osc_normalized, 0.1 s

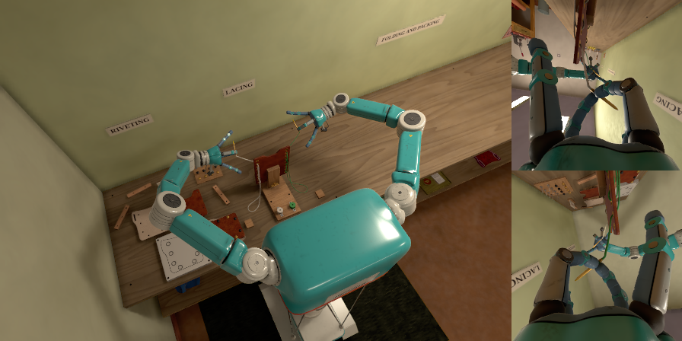R 524 -138 303, 0 95 -30, -56 25 79, 0, tips 0 -6 111, 81 0 119, 0 6 112, -84 0 118. L 525 147 304, 1 -95 -31, 56 26 -79, 0, tips 0 6 111, 83 0 119, 0 -6 112, -86 0 117. Base. Camera -244 330 1379, 51 -17 -84, -40 -92 -5

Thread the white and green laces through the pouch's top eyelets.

[-0.009, -0.050, 0.085, -0.009, -0.228, 0.065, 1.00, 0.000, 0.000, 0.000, 0.000, 0.000, 0.000, 0.000, 0.000, 0.000, 0.000, 0.000, 0.000, -0.009, 0.048, 0.090, 0.001, -0.229, -0.081, 1.00, 0.000, 0.000, 0.000, -0.010, 0.000, 0.010, 0.000, 0.000, 0.000, 0.013, 0.000, 0.003, 0.000, 0.000, 0.000]
